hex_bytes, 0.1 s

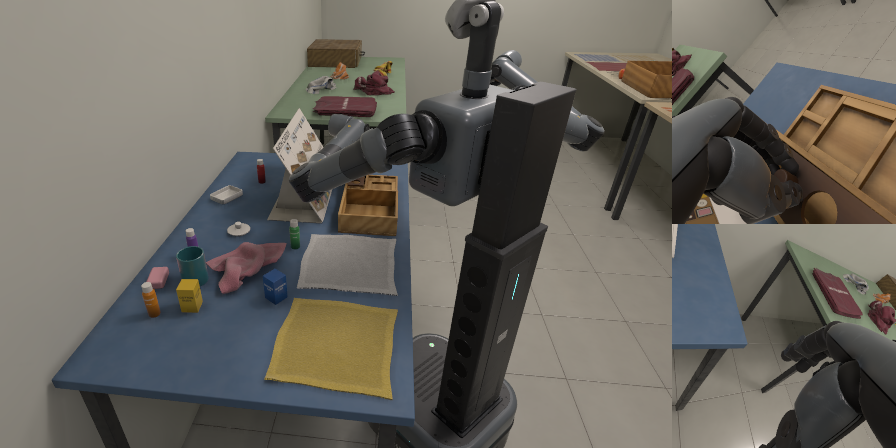R 510 524 1666, 0 100 0, -63 0 78, 96, tips 17 -13 122, 29 106 123, 6 107 125, -18 107 121. L 80 690 1525, 0 100 1, -49 1 -87, 8, tips 17 -35 124, 24 -58 124, 6 -60 125, -14 -43 56. Base. Camera 789, 0 52 85, 100 1 0

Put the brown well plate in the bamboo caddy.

80080080080080080000080080080080080080080080080080080080080480080380280380BFFF800800800800800800800800800800800800800800800
